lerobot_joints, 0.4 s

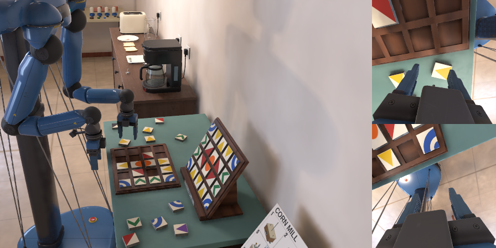R joints 3 -35 141 0 -106 -3, 220 -222 132, 0 0 -100, 0 -100 0, 66. L joints -24 -15 116 0 -101 -75, 320 109 65, 0 0 -100, -99 16 0, 66. Torso joints 779. Base. Camera 521 -1541 1059, 5 87 -49, 100 -3 4
{"right_j1.pos": 2.7, "right_j2.pos": -34.7, "right_j3.pos": 140.5, "right_j4.pos": 0.1, "right_j5.pos": -105.7, "right_j6.pos": -2.9, "right_grip.pos": 70, "left_j1.pos": -24.0, "left_j2.pos": -14.6, "left_j3.pos": 115.8, "left_j4.pos": 0.0, "left_j5.pos": -101.3, "left_j6.pos": -75.2, "left_grip.pos": 70, "t1.pos": 779.4, "forward.pos": 0.0, "left.pos": 0.0, "turn_left.pos": 0.0}

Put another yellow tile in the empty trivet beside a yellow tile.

{"right_j1.pos": 2.8, "right_j2.pos": -34.6, "right_j3.pos": 140.4, "right_j4.pos": 0.0, "right_j5.pos": -105.8, "right_j6.pos": -3.0, "right_grip.pos": 70, "left_j1.pos": -21.2, "left_j2.pos": -19.5, "left_j3.pos": 118.2, "left_j4.pos": 0.0, "left_j5.pos": -98.8, "left_j6.pos": -82.3, "left_grip.pos": 70, "t1.pos": 779.4, "forward.pos": 0.0, "left.pos": 0.0, "turn_left.pos": 0.0}
